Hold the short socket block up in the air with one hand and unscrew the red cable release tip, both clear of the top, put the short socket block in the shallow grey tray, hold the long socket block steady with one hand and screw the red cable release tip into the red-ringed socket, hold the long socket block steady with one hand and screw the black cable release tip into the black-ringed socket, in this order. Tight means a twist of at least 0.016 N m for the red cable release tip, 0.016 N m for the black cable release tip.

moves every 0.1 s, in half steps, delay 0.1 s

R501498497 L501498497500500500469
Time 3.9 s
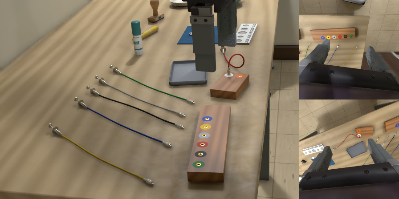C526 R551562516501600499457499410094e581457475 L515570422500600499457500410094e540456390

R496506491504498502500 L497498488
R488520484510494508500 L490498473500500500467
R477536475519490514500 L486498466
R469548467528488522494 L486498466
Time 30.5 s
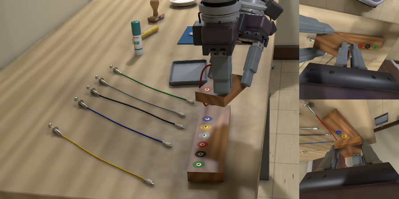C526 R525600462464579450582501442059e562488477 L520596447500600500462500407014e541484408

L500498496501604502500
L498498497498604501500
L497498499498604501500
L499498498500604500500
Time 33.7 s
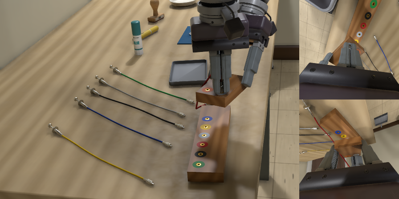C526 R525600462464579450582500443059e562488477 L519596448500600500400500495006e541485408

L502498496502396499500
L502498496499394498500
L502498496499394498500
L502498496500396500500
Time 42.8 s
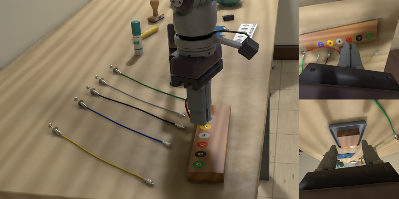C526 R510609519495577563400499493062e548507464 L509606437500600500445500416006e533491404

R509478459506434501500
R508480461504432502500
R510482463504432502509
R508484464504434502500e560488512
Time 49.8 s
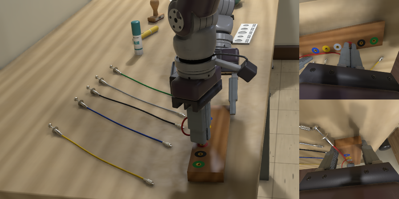C526 R519620468489584447598500480060e556514475 L508615437500600500445500416006e531500405

L501498497
hold
hold
L501502497
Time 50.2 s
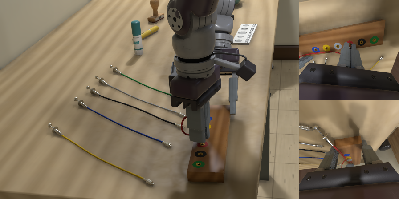C526 R519620468489584447598500480060e556514475 L508615438500600500445500416006e531500405

L501506497
L501508497
L501508497
hold
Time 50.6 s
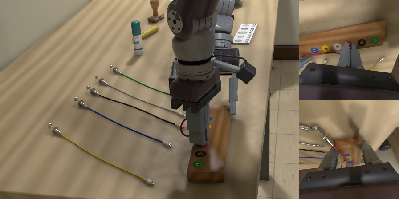C526 R519620468489584447598500480060e556514475 L508617438500600500445500416006e531502405

hold
hold
hold
L502500499500516500500
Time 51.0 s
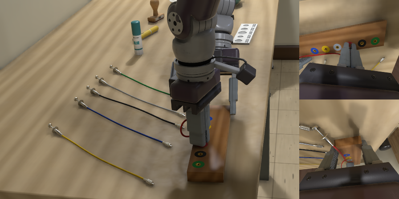C526 R519620468489584447598500480060e556514475 L508617438500600500445500416006e531502405

L502500499501536502500
L503500501501562502500
L504498500498582501500
L504498500498592501500
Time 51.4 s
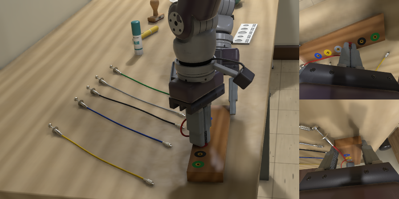C526 R519620468489584447598500480060e556514475 L508617438500600501426500433006e531502405

L504498500500592500500
L503498498500592500500
L505498497501592502500
L505498497501592502500
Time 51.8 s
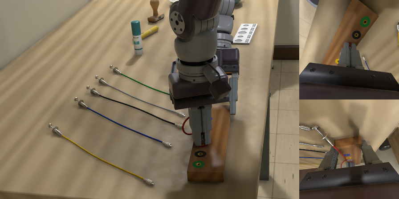C526 R519620468489584447598500480060e556514475 L509617438500600500400500495006e532502405

L505498497498592501500
L504498495498592501500
L504498495498592501500
L504498495501592502500
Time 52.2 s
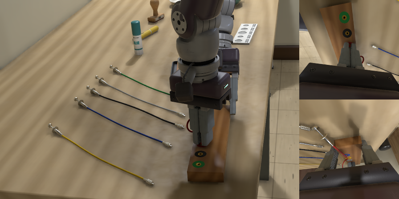C526 R519620468489584447598501480060e556514475 L509617438500600500420500560006e532502406

L504498495501590502500
L503498493500572500500
L502498496500546500510
L501498497500508500508
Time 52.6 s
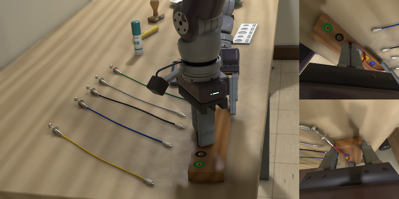C526 R519620468489584446598501481060e556514475 L510617437500600500470500595006e532501405

L499498498500474500500
L497498499500440500500
L498498501500418500500
L499498498500408500500
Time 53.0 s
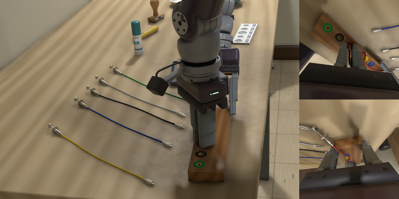C526 R519620468489584446598500481060e556514475 L510617437500600500457500590014e532501405

L499498498500408500500
L498498497502408499500
L498500497502408499500
L500500496500406500500
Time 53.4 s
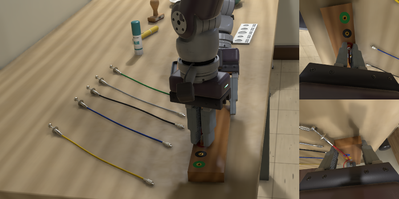C526 R519620468489584446598500480060e556514475 L509617438500600500409500542014e532502405

L500498496500406500500
L500498496502408499500
L500498496502408499500
L502498496502408499500
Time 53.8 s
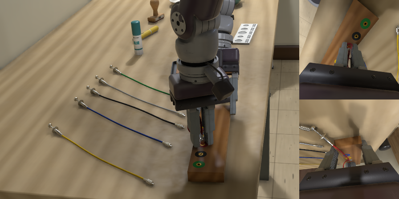C526 R519620468489584446598500480060e556514475 L509617437500600500403500475014e532502405

L502498496500410500500
L501498497500430500500
L501496497502454499486
L501498497502492499500
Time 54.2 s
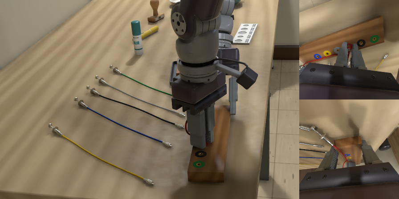C526 R519620468489584446598500480060e556514475 L509617437499600500436500423014e532502405

L501498497500528500500
L501498497500568500500
L501498497500598500500
L501498497498610501500
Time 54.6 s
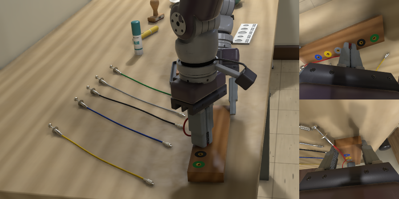C526 R519620468489584446598500480060e556514475 L509617437500600500424500435006e532501405

L501498497499610503500
L502498496499612503500
L502498496498612501500
L501498497498612501500
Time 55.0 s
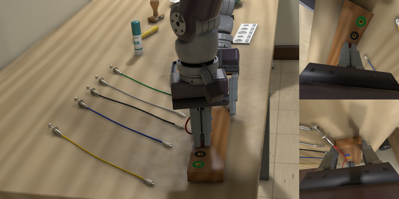C526 R519620468489584447598501480060e556514475 L509617437500600500401500511006e532501405

L501498497500610500500
L501498497501610502500
L501498497501606502500
L501498497499582503500
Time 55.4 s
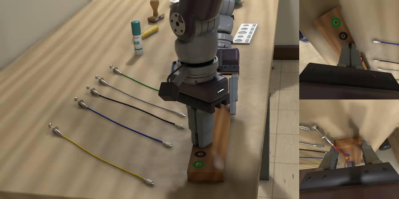C526 R519620468489584447598500480060e556514475 L509617437500600500441500581006e532502405

L501498497498554501500
L501498497500526500500
hold
hold
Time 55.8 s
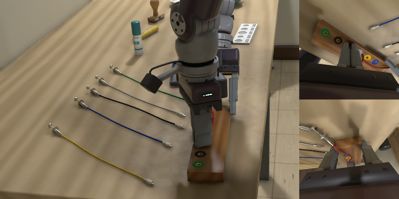C526 R519620468489584447598500480060e556514475 L509617437500600500481500598006e532502405

hold
L501498497500484500510
L501498497500462500508
L501498497500430500500
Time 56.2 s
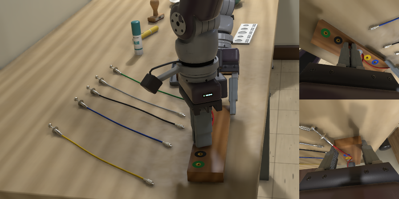C526 R519620468489584447598500480060e556514475 L509617437500600500477500597016e532502405

L501498497502404499500
L501498497502392499500
L501498497500390500500
L502498499500388500500
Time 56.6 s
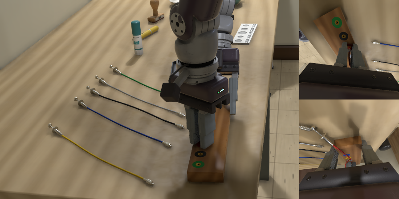C526 R519620468489584447598500480060e556514475 L509617437500600500423500564014e532502405

L502498499502388499500
L501498497502388499500
L501498497502388499500
L501496497502388499500
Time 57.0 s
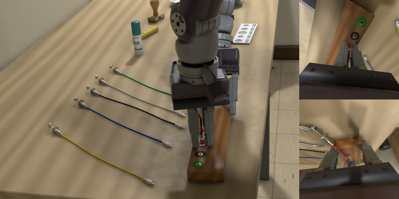C526 R519620468489584447598500480060e556514475 L509617437500600500401500486014e532502405

L501496497499394498500
L502498499499418498500
L502498499500450500486
L502498496501492502500
